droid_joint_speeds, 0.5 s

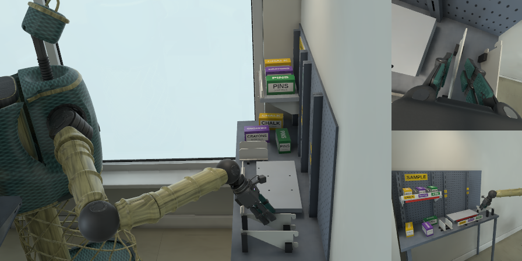R joints 120 97 51 114 54 61 57, 627 -696 846, 50 -29 -82, -50 -87 0, 30. Torso joints 589. Base. Camera -30 -1779 1898, 32 82 -48, 91 -40 -9

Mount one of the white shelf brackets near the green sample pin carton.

[-0.03, -0.07, -0.07, -0.08, -0.02, -0.10, 0.05, 0.73, 0.000, 0.000, 0.000, 0.000]
